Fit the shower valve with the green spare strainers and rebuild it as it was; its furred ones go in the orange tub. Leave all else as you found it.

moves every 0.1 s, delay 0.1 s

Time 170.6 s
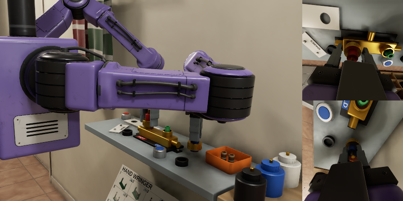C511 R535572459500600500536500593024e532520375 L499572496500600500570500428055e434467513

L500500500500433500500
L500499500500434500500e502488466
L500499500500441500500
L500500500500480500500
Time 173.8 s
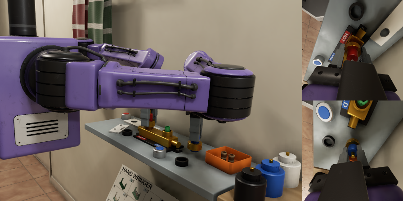C511 R535572459500600500536500593024e532520375 L499572496500600500565500576043e431512545

L499500500500522500500
hold
hold
hold
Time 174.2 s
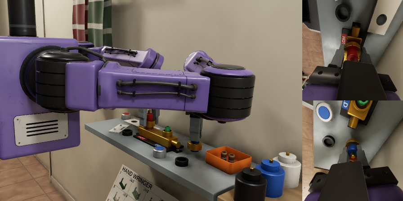C511 R535572459500600500536500593024e532520375 L499572496500600500578500562043e431514545

L499500501500477500512e499494500
L499500501500454500500
L499500500501437500500e500483498
L500499499500433500500
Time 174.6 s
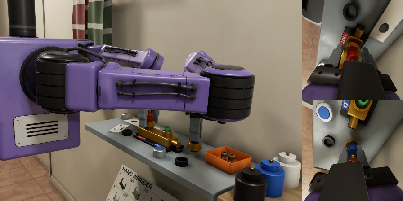C511 R535572459500600500536500593024e532520375 L499572496500600500544500590055e431510544

L500500499500433500500
L500499500500433500500e500478495
L500499500500433500500
L500499500500433500500e501479493
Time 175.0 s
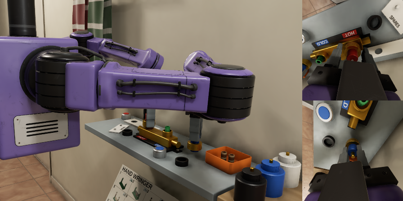C511 R535572459500600500536500593024e532520375 L499572496500600500464500593055e431502543

L500500500500433500500
L500500500500433500500e500478492
L499500500500433500500
L499499500500433500500e501478489
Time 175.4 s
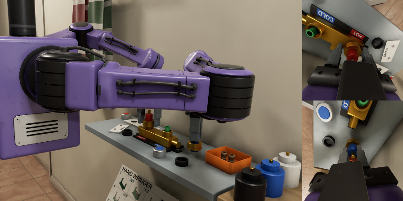C511 R535572459500600500536500593024e532520375 L499572496500600500407500536055e431494540

L500499500500433500500
L500499500500433500500e501478486
L500500500500433500500
L500500500500433500500
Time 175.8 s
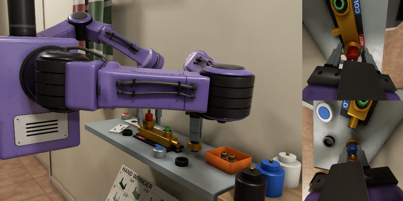C511 R535572459500600500536500593024e532520375 L499572496500600500411500455055e432486535

L500500500500433500500e501476481
L500499500500433500500
L499499500500433500500e501479479
L499499500500433500500
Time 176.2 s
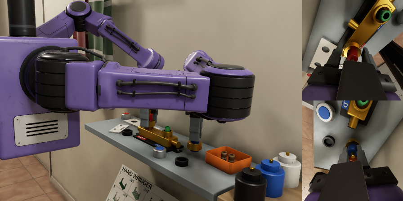C511 R535572459500600500536500593024e532520375 L499572496500600500474500403055e432477527

L499500500500434500500
L500500500500434500500e502479472
L500500500500433500500
L500499500500433500500
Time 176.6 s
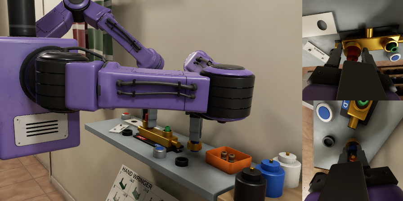C511 R535571459500600500536500593024e532520375 L499572496500600500554500416055e434469517

L500499500500433500500e501484468
L500499500500434500500
L500500500500434500500
L500500500500441500500
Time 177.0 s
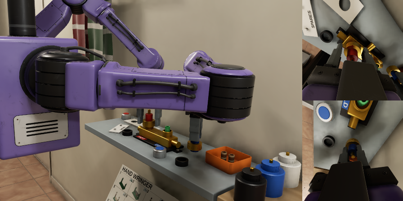C511 R535572459500600500536500593024e532520375 L499572496500600500599500483055e435464505

L500500500500479499500
L499500500500523500460e498504515
L499500500500556500460
L500500501500566500460
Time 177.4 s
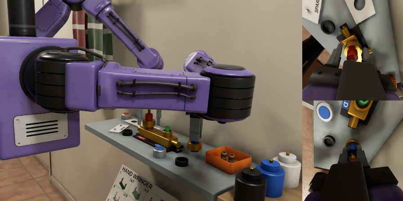C511 R535572459500600500536500593024e532520375 L499572496500600500598500478042e435464506

L500500501500568500490e498515536
L500500501500567500490
L501500501500567500490
L501500501500567500500e499521533
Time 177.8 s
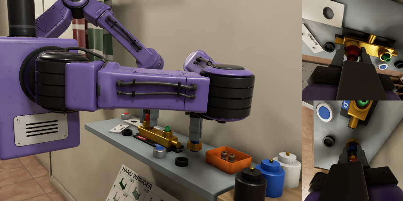C511 R535571459500600500536500593024e532520375 L499572496500600500549500413042e433470517

L501500501500567500500
L501500500500567500500
L501500500500567500500e499525526
L501500500500567500500
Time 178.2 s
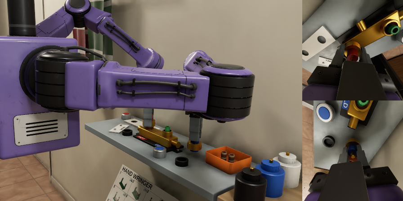C511 R535572459500600500536500593024e532520375 L499572496500600500468500405042e432477528

L501500500500567500500
L501500499500567500500e500526519
L501500499500567500500
L500500499500567500500
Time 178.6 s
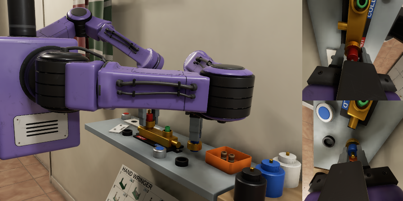C511 R535572459500600500536500593024e532520375 L499572496500600500409500459042e431487535

L500500499500567500500e500524514
L500500499500567500500
L500500499500567500500e500525512
L499500499500567500500
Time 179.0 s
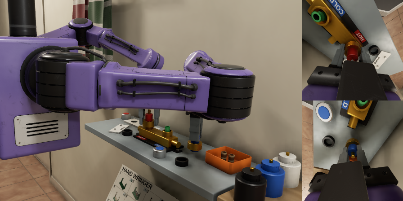C511 R535572459500600500536500593024e532520375 L500572496500600500408500540042e431495540

L499500499500567500500e500525509
L499500499500567500500
L499500499500567500500e500524507
L498500499500567500500
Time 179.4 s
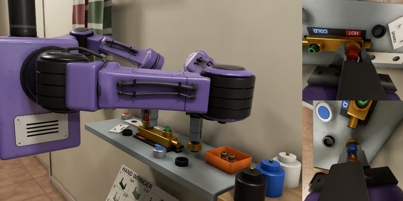C511 R535572459500600500536500593024e532520375 L500572496500600500468500595042e431503543

L498500500500567500500e499524506
L498500500500568500500
L498500500500567500500e499523504
L498500501500563500500
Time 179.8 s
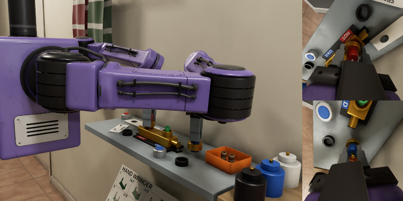C511 R535572459500600500536500593024e532520375 L500572496500600500549500587042e431511544

L498500501500544500500
L499500501500522500500
hold
hold
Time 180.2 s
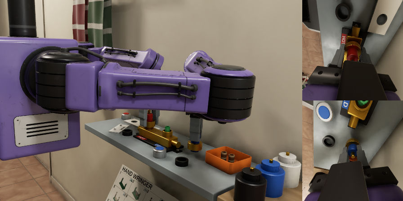C511 R535572459500600500536500593024e532520375 L500572496500600500578500562042e431514545

hold
L499500501500477500513e501495499
L499500501500454500500
L499500501500436500500e500481498
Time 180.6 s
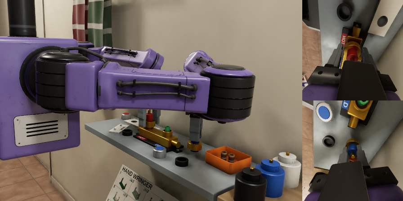C511 R535572459500600500536500593024e532520375 L499572496500600500562500579055e431513545

L499500500500433500500
L500499499500433500500e500479496
L500499499500433500500
L499499500500433500500e500480495
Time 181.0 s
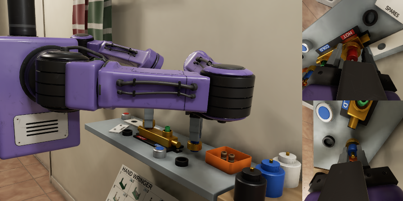C511 R535572459500600500536500593024e532520375 L499572496500600500484500599055e431505543

L499500501500433500500
L499500500500433500500
L500500500500433500500e501477491
L500499500500433500500
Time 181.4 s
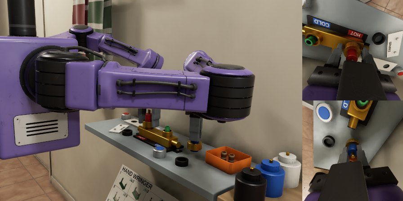C511 R535572459500600500536500593024e532520375 L499572496500600500416500554055e431496541

L500499499500433500500e501479489
L500499500500433500500
L500500500500433500500
L500500500500433500500e501477485
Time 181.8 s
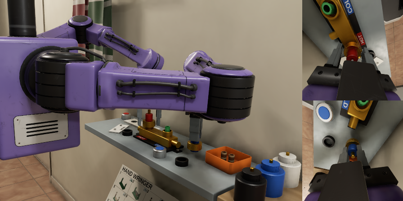C511 R535572459500600500536500593024e532520375 L499572496500600500403500474055e432488536

L500500500500433500500
L499499500500433500500
L500499500500433500500e501476480
L500499500500433500500
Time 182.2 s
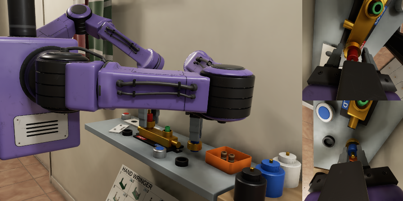C511 R535572459500600500536500593024e532520375 L499572496500600500454500411055e432479529

L500500500499434500500
L499500500500434500500e501479475
L499500500500433500500
L499500500500433500500
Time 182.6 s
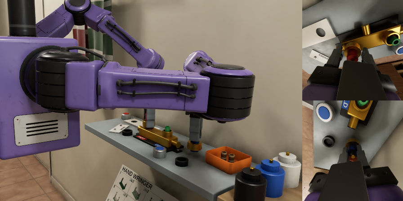C511 R535572459500600500536500593024e532520375 L499572496500600500535500406055e433472520

L500499500500433500500e502482469
L500499500500434500500
L500499500500433500500
L500500500500433500500
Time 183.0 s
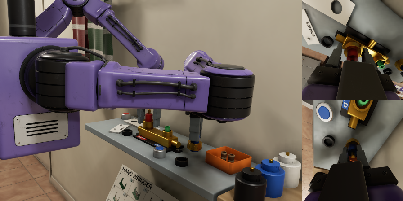C511 R535572459500600500536500593024e532520375 L499572496500600500593500463055e434465509

L500500500500441500500e502491470
L500500500500479500500
L500500500500523500460
L500500500500554500460e498509530
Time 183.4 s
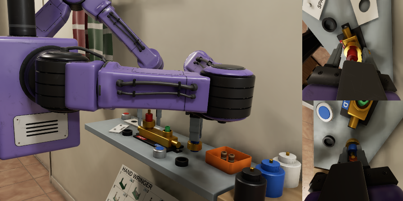C511 R535572459500600500536500593024e532520375 L499572496500600500600500498043e435464503

L500500501500564500460
L500500501499565500490
L500500501499565500490e497517534
L500500500499565500490
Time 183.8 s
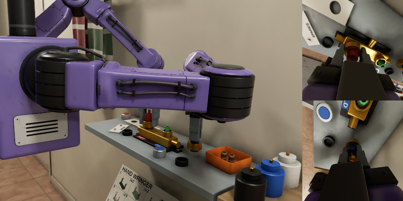C511 R535572459500600500536500593024e532520375 L499572496500600500568500427043e434468515

L500500500500565500500e498521533
L500500500500565500500
L500500500499565500500
L500500500499565500500
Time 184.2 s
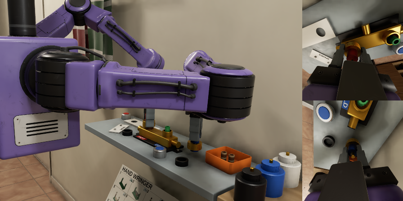C511 R535572459500600500536500593024e532520375 L499572496500600500494500400043e433476526

L500500500499565500500e498525524
L500500500499565500500
L500500500499565500500e499527521
L500500500500565500500
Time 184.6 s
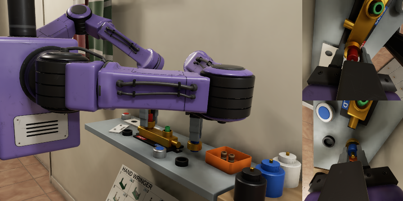C511 R535572459500600500536500593024e532520375 L499572496500600500424500435043e432484533

L500500500500565500500e500526517
L500500500500566500500
L500500500500566501500
L500500500500567500500e500524511
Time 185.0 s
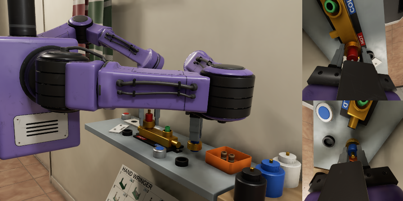C511 R535572459500600500536500593024e532520375 L499572496500600500400500510043e431492539

L500500499500563500490
L499500499500545500490
L499501499500523500490
L499500499500507500490
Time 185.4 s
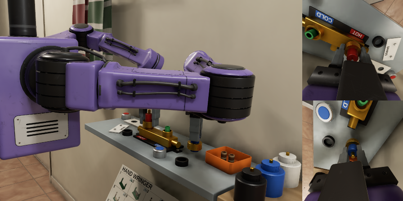C511 R535572459500600500536500593024e532520375 L500572496500600500421500562043e431498541

hold
hold
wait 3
L499500499500502501513
hold
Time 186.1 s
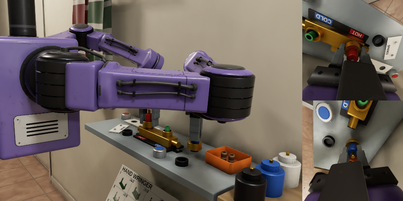C511 R535572459500600500536500593024e532520375 L500572496500600501422500562048e431498541

hold
L500500500
hold
L500498500
L500495500
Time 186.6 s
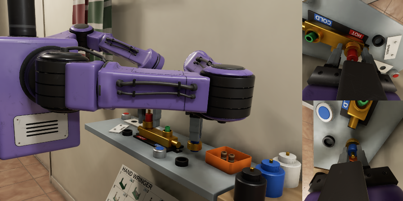C511 R535572459500600500536500593024e532520375 L499572496499600500423499563056e431498541

L500491500
R499495501500496500500 L499488500500496499500
R497488503500489500500 L499485500500489499500e496492500
R492480507500482500500e501497507 L499481501500483500509
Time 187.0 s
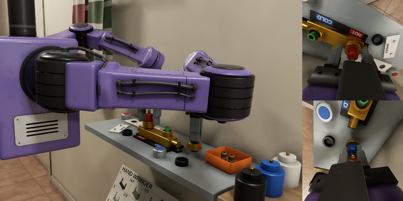C511 R535571459500600500533500594024e532520375 L499569496500600500421500562056e430496541

R487476512500479500500 L499479502500479500500
R482474517500478500500 L499479506500478500500
R478474521500478500500 L498483511500478500500
R475474523500478500500 L497488517499479500500
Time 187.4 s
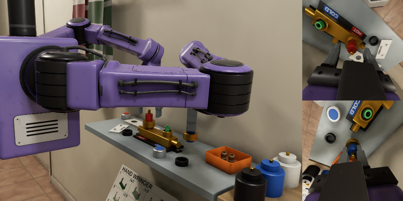C511 R530563463500600500508500600024e532517381 L499562497500600501408500540065e428490540

R473476525500479500500e500491527 L496495521500479500500
R474478524500479500500 L496500523500479500500e488498507
R476481522500479500500 L496504523500478500500
R480486518500478500500 L496508522500478500500
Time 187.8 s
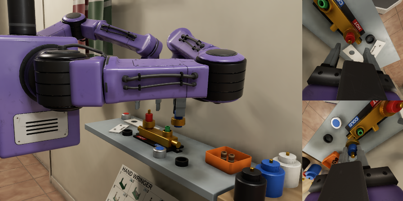C511 R520554472500600500481500598024e532514391 L497560504500600500401500514065e424488542

R485488514500478500500 L496508521500478500500
R490493509500482500500 L496510521500479500500
L496510521500479500500
L497512520500478500500
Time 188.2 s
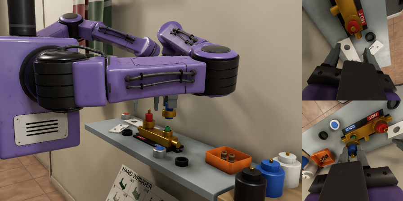C511 R515550476500600500458501591024e531513396 L496564512500600500401500487065e420488544

L497512519500478501500e494503504
L497513519500479501500e495504504
L496512520500479500500e494504505
L496513520501479500500e494502504
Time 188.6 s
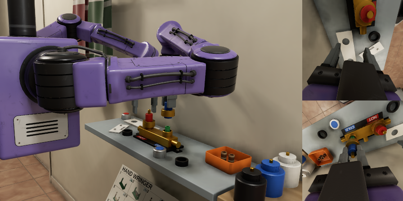C511 R515551476500600500457500590024e531513396 L494568519499600500408499461065e418489545

L496513519501478500500
L497514518500482500500
L498514518
L497514517
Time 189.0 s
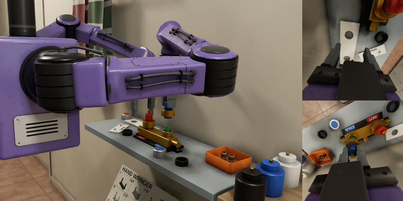C511 R515551476500600500457500590024e531513396 L493573526500600500421500439065e416490546

L497514515
L497511511
L499509508
L499506504
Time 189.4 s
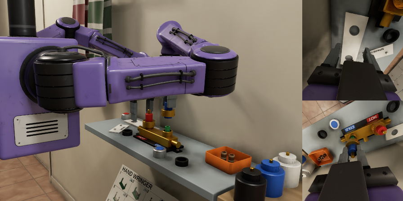C511 R515551476500600500457500590024e531513396 L492578531500600500421500438065e415493548

L500503502
hold
hold
hold
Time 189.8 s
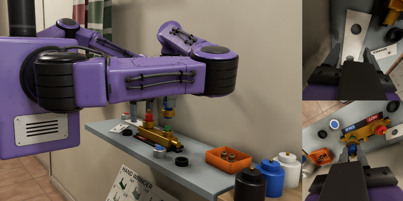C511 R515551476500600500457500590024e531513396 L492579532500600500421500438065e415493548

R500507500 L500508500
R500515500 L500515500
R500520500 L500517500
R500520500 L500512500e502507502
R500517500 L500506500e501506502
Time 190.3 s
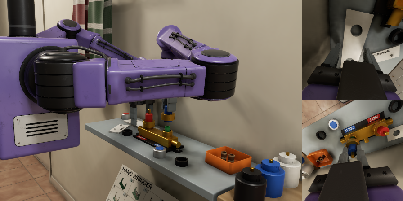C511 R515556476500600499457500590024e531517396 L492583532500600500421500438065e417495548

R499514500
R499511500
R500508500 L499500500501500500460
R500507500 L499500500501500500460
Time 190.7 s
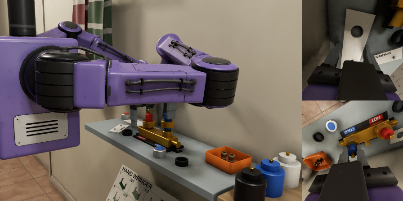C511 R515561476500600500457500590024e531520395 L492584532500600500421500439064e417496548

R500506500e500509498 L500500499500500500460
R500504500501500500500e500508498 L500500500500500500490
L500500500500500500490
L500497500500500500490
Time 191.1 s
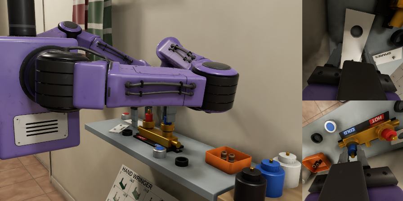C511 R515563476500600500457500590024e531522395 L492584532500600500421500438055e417496548

L500492500
L500486500
L500483500
L500487500
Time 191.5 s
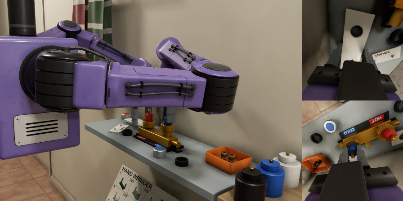C511 R515563476500600500457500590024e531522395 L492581532500600500421500439055e415494548

hold
hold
hold
R500504500
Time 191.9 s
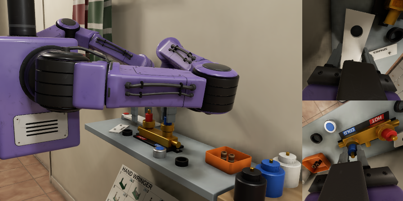C511 R515563476500600500457500590024e531522395 L492579532500600500421500438055e415493548

R500508500
R500512500
R500513500
R500512500
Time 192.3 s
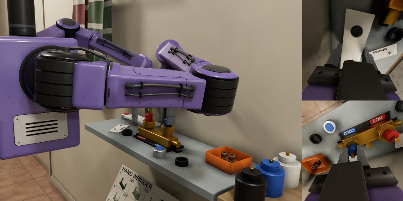C511 R515565476500600500457500590025e531523395 L492579532500600500421500438055e415493548

R500510500
hold
hold
R500504500
R500500500
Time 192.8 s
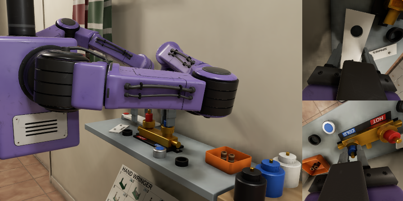C511 R515566476500600501457499590024e531524395 L492579532500600500421500438055e415493548

hold
R500500500499500500530
hold
hold
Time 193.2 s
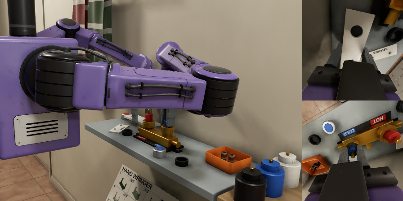C511 R515566476500600500457500590042e531523395 L492579532500600500421500438055e415493548

hold
R500501499500498500500
R500509499500492500500
R499517499500486500500e498520500
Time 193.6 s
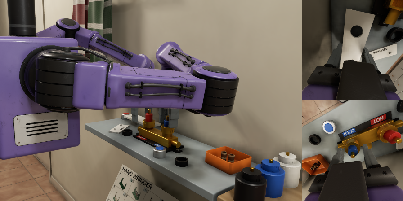C511 R515566476500600500455500590054e531524395 L492579532500600500421500438055e415493548

R499516500500487500500e498519500
R499509500e499511499
hold
hold
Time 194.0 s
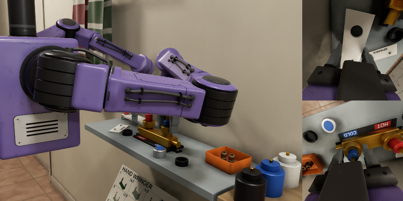C511 R515571476500600500444500583054e531528395 L492579532500600500421500438055e415493548

hold
R500500500500500500460
R500500500500500500460
R500500500500500500460
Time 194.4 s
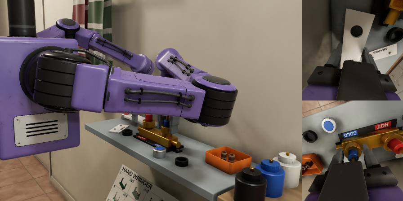C511 R515571476500600500444500583043e531528395 L492579532500600500421500438055e415493548

R500500500500500500490
R500500500500504500490
R500500500500521500490
R500500500500542500500e502486497
